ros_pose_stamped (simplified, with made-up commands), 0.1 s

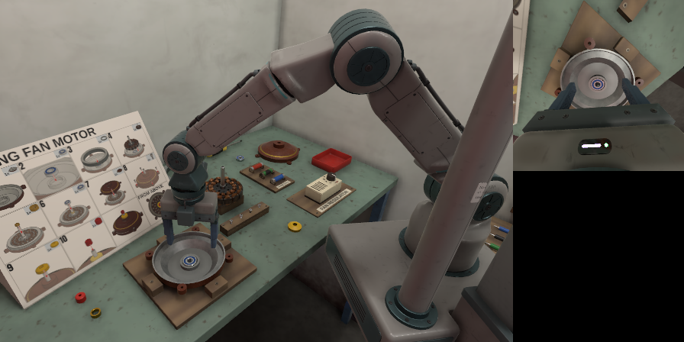R 157 546 74, 0 0 -100, -21 -98 0, 88. Camera -416 515 590, 85 -16 -51, -16 -99 5
pose: {position: {x: 0.1566, y: 0.5462, z: 0.0736}, orientation: {x: 0.994, y: -0.106, z: 0.002, w: 0.000}}
gripper: {position: 0.0876}

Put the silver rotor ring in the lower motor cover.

pose: {position: {x: 0.2020, y: 0.5267, z: 0.0934}, orientation: {x: 0.997, y: -0.080, z: 0.021, w: 0.002}}
